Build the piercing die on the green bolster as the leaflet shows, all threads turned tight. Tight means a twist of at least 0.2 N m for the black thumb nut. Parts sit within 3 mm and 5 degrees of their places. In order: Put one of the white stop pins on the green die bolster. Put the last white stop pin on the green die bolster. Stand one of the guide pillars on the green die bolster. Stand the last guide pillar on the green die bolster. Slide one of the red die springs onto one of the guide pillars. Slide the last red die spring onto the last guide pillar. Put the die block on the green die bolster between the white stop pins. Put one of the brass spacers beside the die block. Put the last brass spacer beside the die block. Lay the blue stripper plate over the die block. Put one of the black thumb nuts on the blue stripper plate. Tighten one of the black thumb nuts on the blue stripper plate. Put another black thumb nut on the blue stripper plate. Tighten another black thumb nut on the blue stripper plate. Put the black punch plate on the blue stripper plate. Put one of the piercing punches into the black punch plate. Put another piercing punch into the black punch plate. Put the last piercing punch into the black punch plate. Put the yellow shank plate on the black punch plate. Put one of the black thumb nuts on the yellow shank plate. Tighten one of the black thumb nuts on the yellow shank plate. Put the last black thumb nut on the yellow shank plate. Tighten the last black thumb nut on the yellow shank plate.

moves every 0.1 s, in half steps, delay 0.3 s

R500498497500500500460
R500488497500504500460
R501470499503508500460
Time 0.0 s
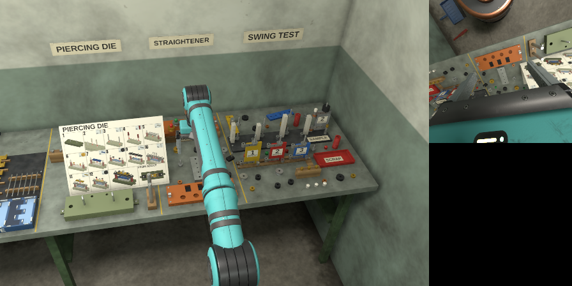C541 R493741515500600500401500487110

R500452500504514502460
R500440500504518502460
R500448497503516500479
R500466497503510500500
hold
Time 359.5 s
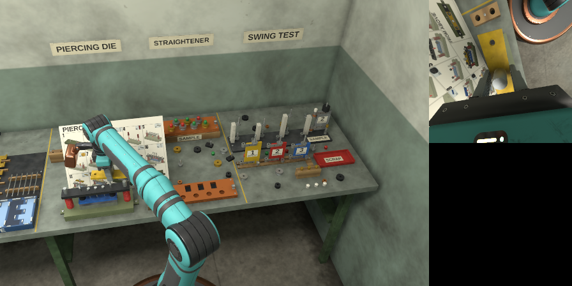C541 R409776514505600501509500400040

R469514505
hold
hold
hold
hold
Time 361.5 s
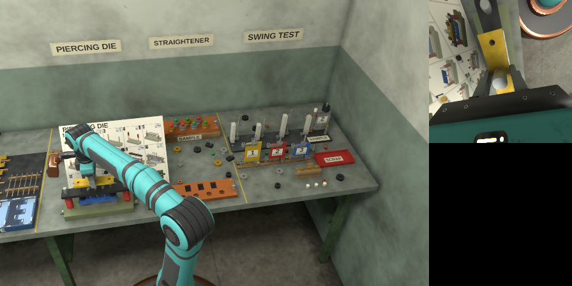C541 R394784514503600500519500402040

R501510499
R501510499
R501510499
R501508499
R500504500
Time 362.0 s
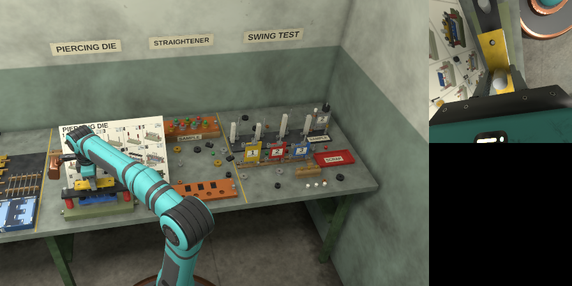C541 R394787514503600500520500402040

hold
R499496499
hold
R500496497
R503496497
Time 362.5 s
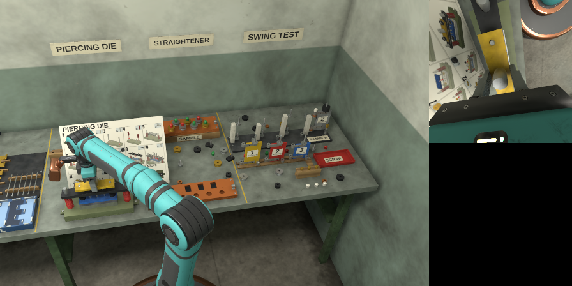C541 R394789514503600500519500402040

R504496499
R504498499
R501502499
R500508500
R499512499
R501494499
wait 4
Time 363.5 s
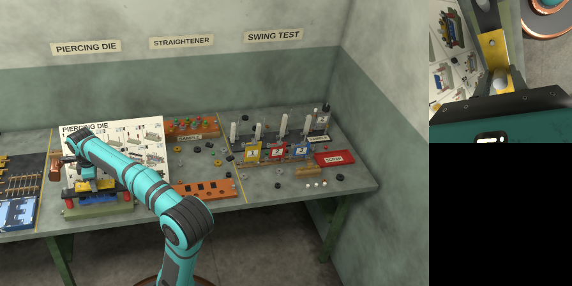C541 R394790514503600500520500402040

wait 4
R500496497
hold
R502496496
R503496497
hold
R503494500
R501496501
R500496500
hold
R500496497
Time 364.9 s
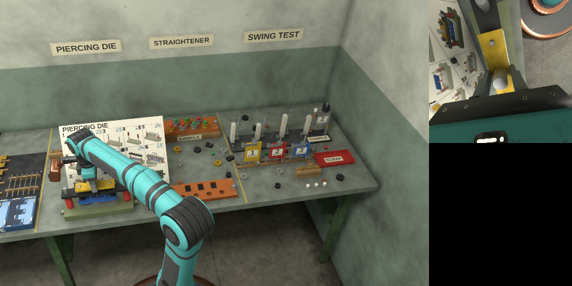C541 R394790513503600500519500402040

R500500497
R501504499
R501506499
R501504499
hold
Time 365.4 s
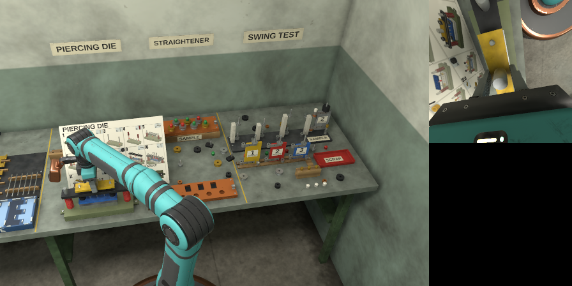C541 R394790514503600500520500402040

hold
R501494499
hold
hold
hold
R501498499500500500511
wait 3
R501496499
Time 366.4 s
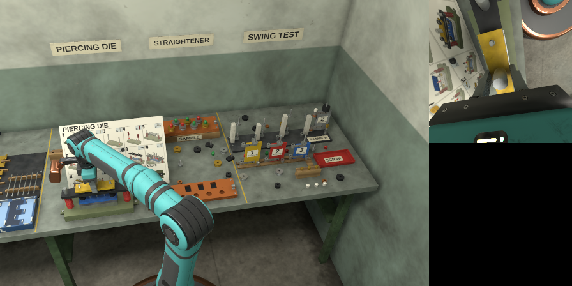C541 R394791514503600500520500402040

R501476499
R503452497
R511432500501504501500
R525424506501508501500
R559440518500516500500
R594460532500526500500
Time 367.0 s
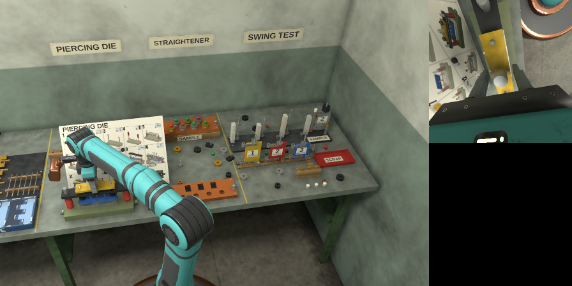C541 R394788514503600500520500402051

R621480542500534500500
R633490547500538500500
R638496548501538499500
R638502548501538499491
R638504548501538499500
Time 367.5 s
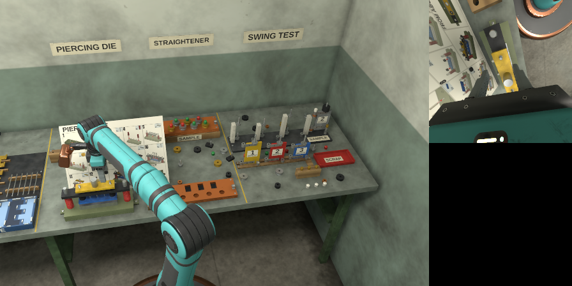C541 R407778518502600500507500400051

R638506548501538499500
R638508548501538499500
R638510548501538499500
R638514548501538499500
R638516548501540499500
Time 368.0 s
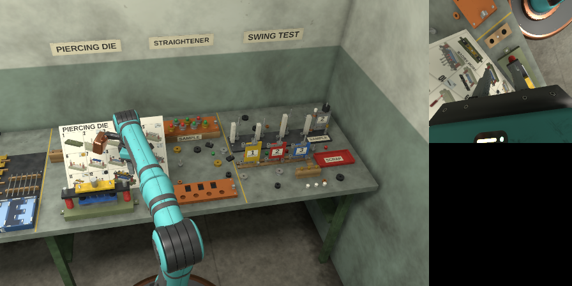C541 R434778528501600499480499402042

R638518548501540499500
R638520548501538499500
R638524548501538499500
R638526548501538499500
R638530548501538499500
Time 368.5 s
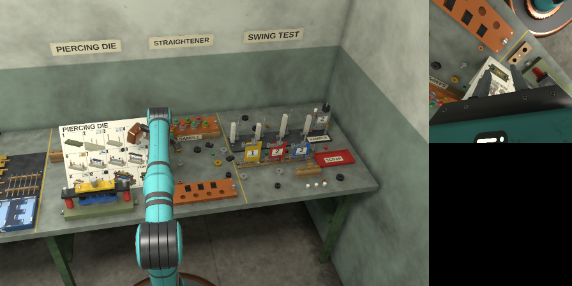C541 R461781538500600499455499411042

R635534548501538499500
R633540547501538499500
R631544547500540500500
R631550547500540500500
R626558545501538499500
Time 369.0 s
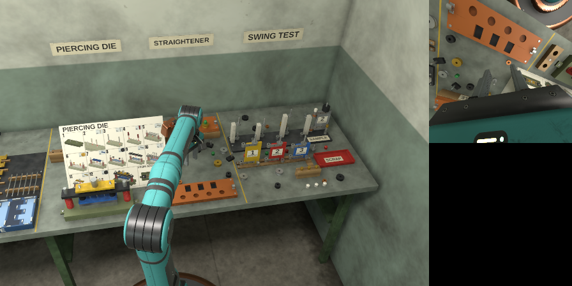C541 R489786548500600499433499426042

R622568544500538497500
R612578539500538497500
R593582533501534499500
R570578524501528499500
R542556515501520499500
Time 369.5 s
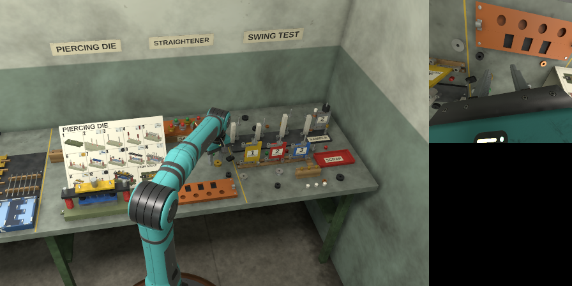C541 R515797557499600500415499447042

hold
hold
hold
hold
hold
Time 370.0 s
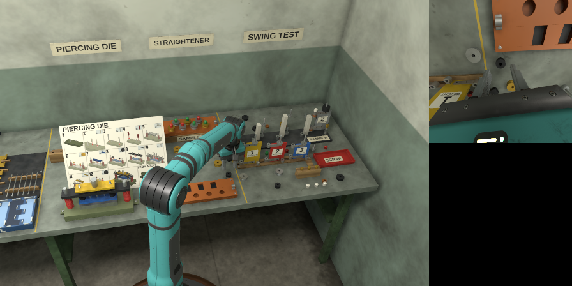C541 R528810562499600500407499464042

hold
hold
R497498497
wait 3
R497516497
R496536496
R496552496
R496556496
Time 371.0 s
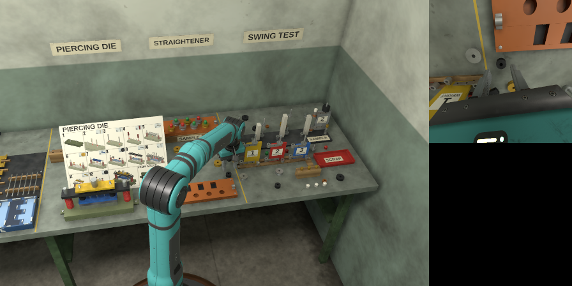C541 R528811562500600500407500464042

R497540497
R497522497
hold
R499500499
R499500499500498500460
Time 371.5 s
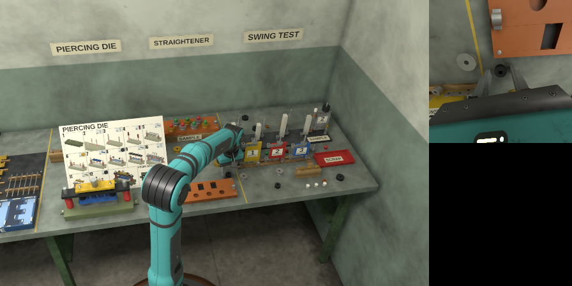C541 R528820562500600500407500464042

R499498499500498500460
R499498499500500500466
hold
hold
hold
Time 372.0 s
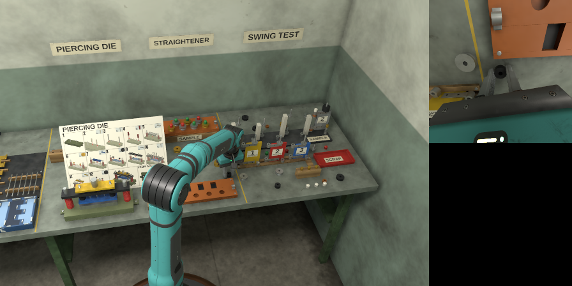C541 R528821562499600500407499464024

R493468496500492500500
R482440493500484500500
R461416485501472499500
R438412476501462499500
R421414470500454500500
R410420467500450500500
R406424466499448501500
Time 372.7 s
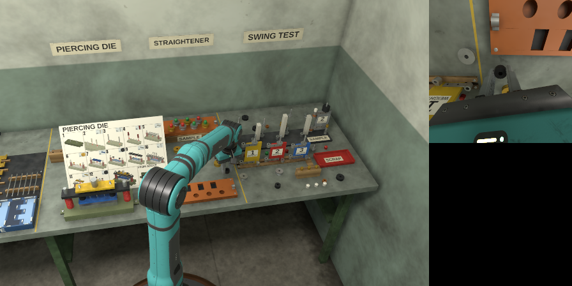C541 R524812561500600500411500455024

R402428464499448501500
R400430463499448501500
R400432463500450500500
R399434461501450501500
R399436461500450503500
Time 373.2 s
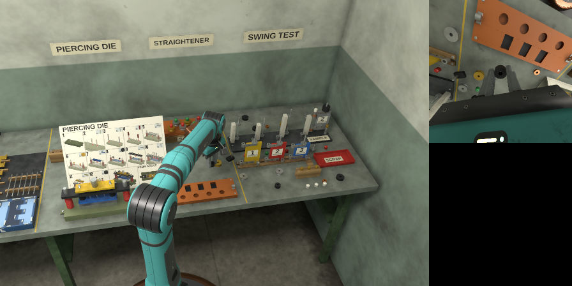C541 R506797555500600500432500427024

R398438463499448501500
R398440463499448501500
R396442461499448501500
R395442460500450503500
R393444461500450503500
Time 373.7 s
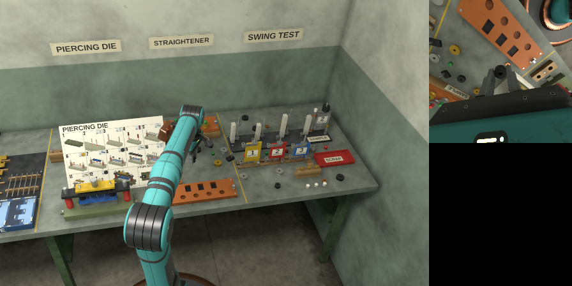C541 R486784548501600500463500407024

R393444461501448501500
R393448461500448500500
R392450460499448501500
R390452461499450501500
R389454460499450501500
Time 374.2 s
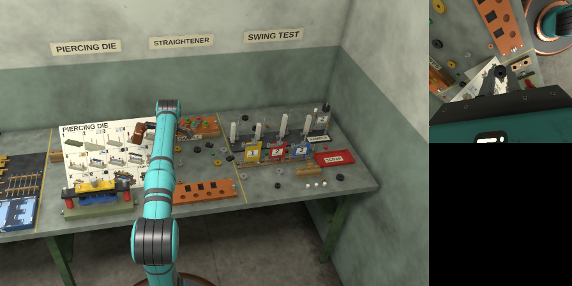C541 R465773540500600500498500400024

R389458460499448501500
R388460458499448501500
R388462458500448503500
R388464458500448503500
R386468459499448501500
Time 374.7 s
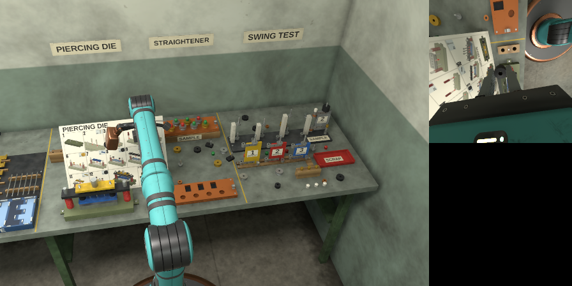C541 R442764532501600500534500406024

R385470458499448501500
R383476459499448501500
R383482457499450501500
R382490458499450501500
R383498457499450501500
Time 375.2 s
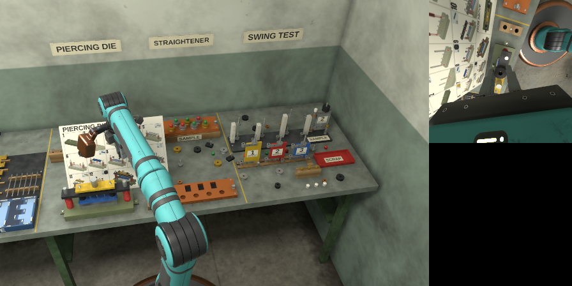C541 R420757524501600500565500424024

R382510458499448501500
R385524458499448501500
R396546461499448501500
R409568466500448503500
R431590475500448503500
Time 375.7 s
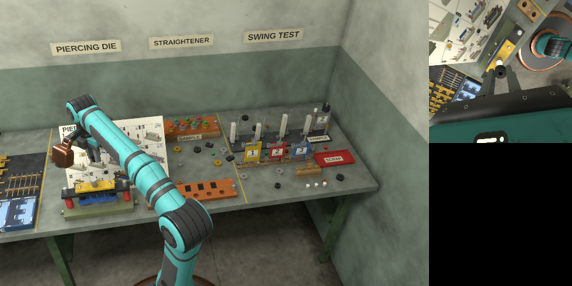C541 R396756516501600500588499452024

R452602482500450503500
R473604490500452500500
R487594493500458500500
R496564496500472500500
hold
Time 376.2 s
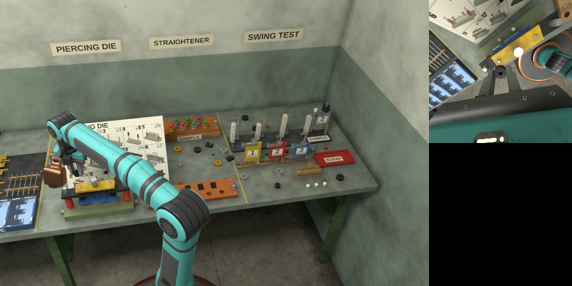C541 R381772511500600500599500486024

R499524499
hold
hold
hold
R500508500
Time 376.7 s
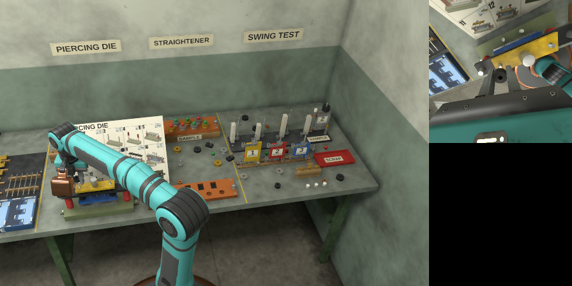C541 R380781510500600500600500502024

R500510500
R499512501
R499516501
R500520500
R500522500
R499522499
R499522499
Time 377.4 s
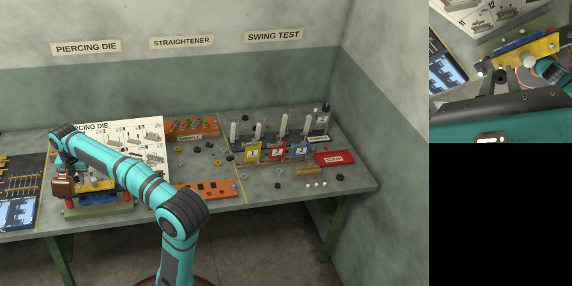C541 R380782511500600500600500502024

R499522499
R499522499
R499520499
hold
hold
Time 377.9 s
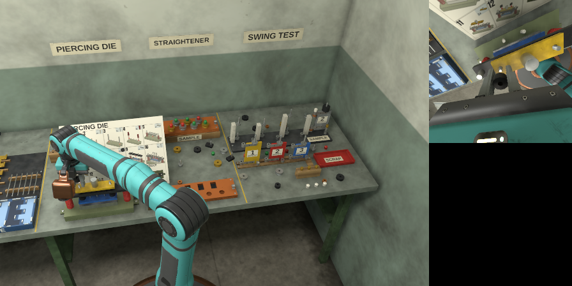C541 R380785511500600500600500502024

hold
hold
R499512499
R499514499
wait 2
R499512499
R499510499499508501500
R499510499500544500500
R499510499499586499500
R499510499499620499500
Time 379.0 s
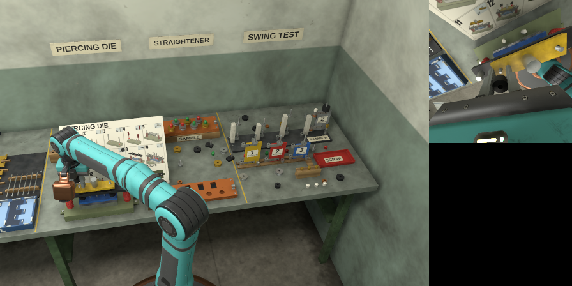C541 R380787511500600500600500502023

R499510499500634500500
R499510499500640500500
R499510499500642500500
R499510499500644500500
R499510499500644500500
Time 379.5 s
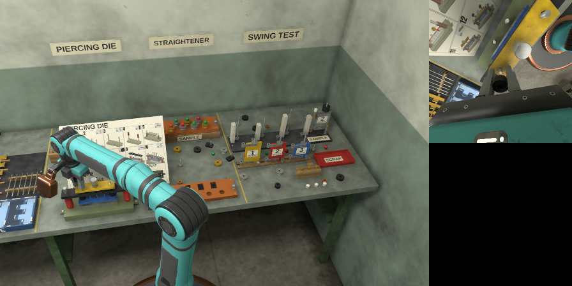C541 R380787511500600500581500441023

R499510499500644500500
R499510499499644499500
R499510499499642499500
R499510499499642499500
R499510499499642499500
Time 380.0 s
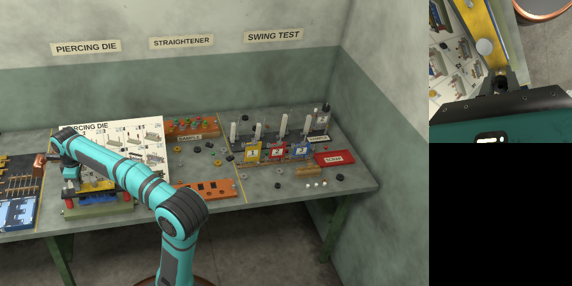C541 R380787511500600500494500400023

R499510499499644499500
R499510499499644499500
R499510499499644499500
R499510499499644499500
R499510499499644499500
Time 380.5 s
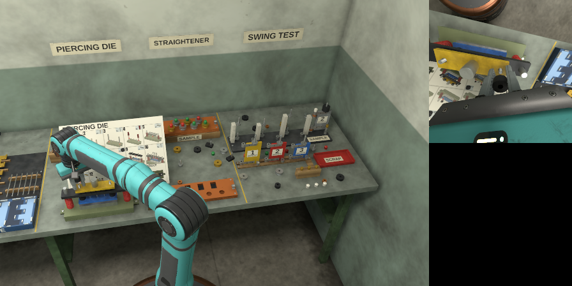C541 R380787511500600500413500450023

R500510500499644499500
R500510500499642499500
R499510499499642499500
R500510497499642499500
R500510497499644499500
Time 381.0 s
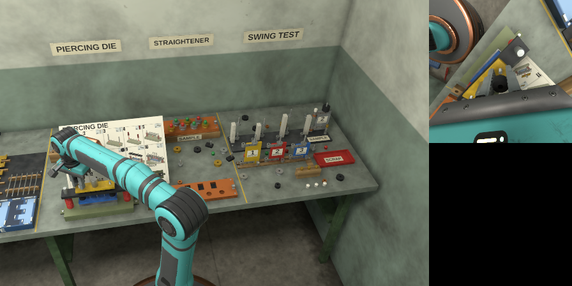C541 R380787511500600500411500546023

R499510499499644499500
R499510499499644499500
R499510499499636499500
R499510499499600499500
hold
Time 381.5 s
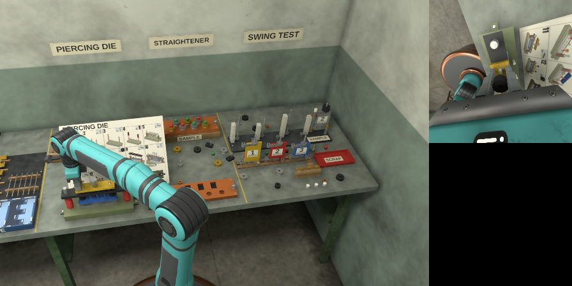C541 R380787511500600500490500600023

hold
hold
hold
hold
R499508499499502499510
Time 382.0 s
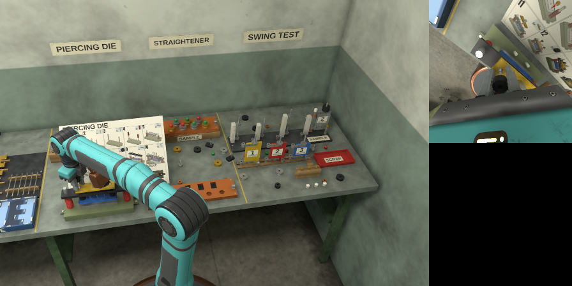C541 R380787511500600500541500591023

R499506499499494499500
R499506499500456500500
R503498497499410501500
R503498497499376501500
R501498499500360500500
R501498499501354501500
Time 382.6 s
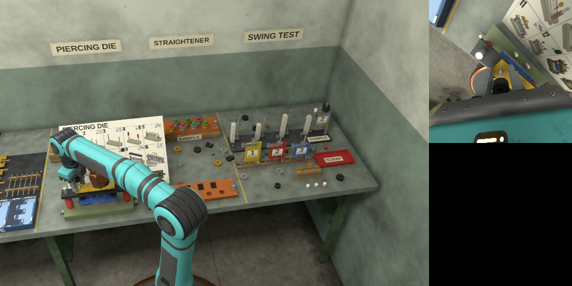C541 R379788511500600500536500593034

R501498499501352501500
R501498499501350501500
R501498499501352501500
R501498499501352501500
R501498499500352503500
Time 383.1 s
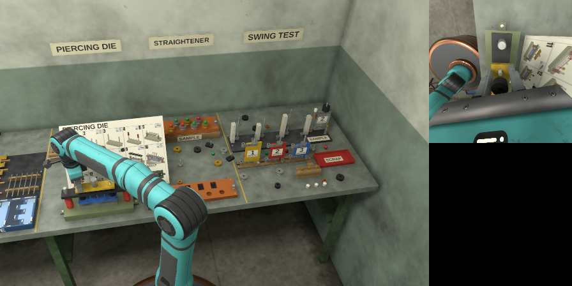C541 R379788511500600499446501584033

R501498499500352503500
R501498499500352503500
R501498499501352501500
R501498499501352501500
R501498499501352501500
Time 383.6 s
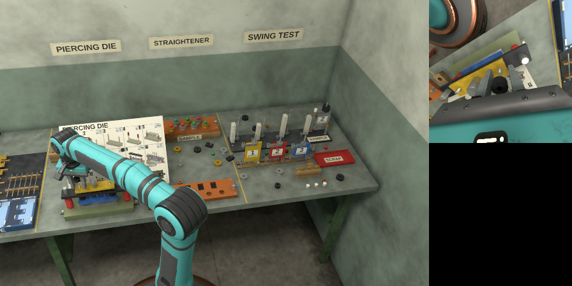C541 R379788511500600499400500495033

R501498499500352500500
R501498499500352500500
R501498499499352501500
R503498497499352501500
R503498497499352501500
